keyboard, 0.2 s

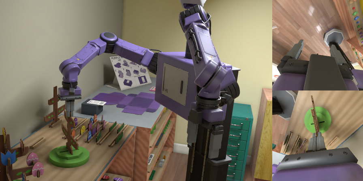R -274 540 1453, 0 100 0, -89 0 -46, 5. L 218 411 897, 0 100 0, -44 0 90, 94. Base. Camera 1560, 2 27 96, 100 -6 0

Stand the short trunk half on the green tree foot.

R> d1 f5 x5
